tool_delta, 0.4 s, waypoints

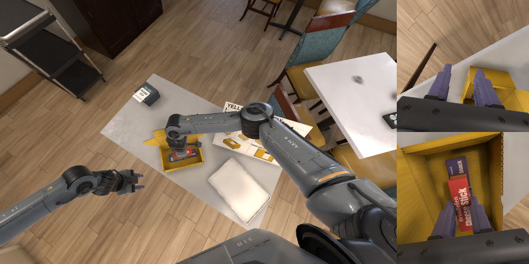R -86 800 193, 1 100 0, 22 0 -97, 28. L -279 751 35, 25 97 6, -23 0 97, 40. Base. Head -20 69. Camera 1703, 0 93 36, 100 0 0

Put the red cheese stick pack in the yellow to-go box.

R490497502500499500497 L500500500500500500500 B500500500
